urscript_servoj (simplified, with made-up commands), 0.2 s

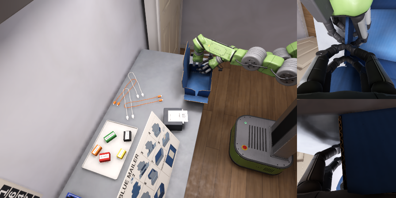R joints -12 -17 48 72 12 -65 -59, 636 -102 32, 74 7 -67, -3 100 8, 5, tips 19 -10 146, 18 11 145, -18 14 146, -18 -6 146. L joints -20 51 27 16 48 -103 -32, 663 -91 88, 4 -30 -95, -9 95 -30, 0, tips 18 4 146, 18 -9 146, -18 -7 146, -18 5 146. Torso joints 686. Base. Camera 579 966 1036, 27 -55 -79, -94 -32 -9
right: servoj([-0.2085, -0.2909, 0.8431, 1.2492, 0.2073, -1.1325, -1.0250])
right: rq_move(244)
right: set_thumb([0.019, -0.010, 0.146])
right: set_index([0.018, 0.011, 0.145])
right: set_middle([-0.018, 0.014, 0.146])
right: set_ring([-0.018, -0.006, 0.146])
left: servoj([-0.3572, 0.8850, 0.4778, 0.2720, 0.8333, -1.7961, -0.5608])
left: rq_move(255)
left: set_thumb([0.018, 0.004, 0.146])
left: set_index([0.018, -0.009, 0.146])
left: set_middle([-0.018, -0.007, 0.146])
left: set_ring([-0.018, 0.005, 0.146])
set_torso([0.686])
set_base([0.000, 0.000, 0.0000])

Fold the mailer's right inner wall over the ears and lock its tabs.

right: servoj([-0.2073, -0.2861, 0.8407, 1.2432, 0.2096, -1.1339, -1.0270])
right: rq_move(255)
right: set_thumb([0.019, -0.004, 0.143])
right: set_index([0.018, 0.003, 0.141])
right: set_middle([-0.018, 0.006, 0.143])
right: set_ring([-0.018, 0.004, 0.141])
left: servoj([-0.3589, 0.9025, 0.4351, 0.2724, 0.8189, -1.7650, -0.5795])
left: rq_move(254)
left: set_thumb([0.018, -0.001, 0.144])
left: set_index([0.018, -0.001, 0.144])
left: set_middle([-0.018, 0.001, 0.143])
left: set_ring([-0.018, -0.003, 0.143])
set_base([0.000, 0.000, -0.0001])
